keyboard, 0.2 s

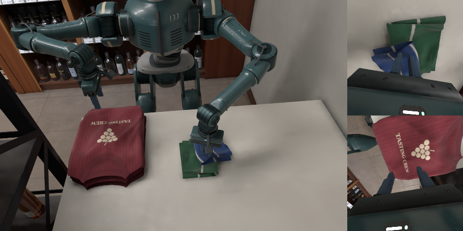R -333 678 725, -1 100 1, 4 1 -100, 60. L 76 833 569, 0 100 -1, -96 0 27, 18. Base. Camera 1678, -4 73 68, 100 6 0

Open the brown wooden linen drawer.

L> a1 f16
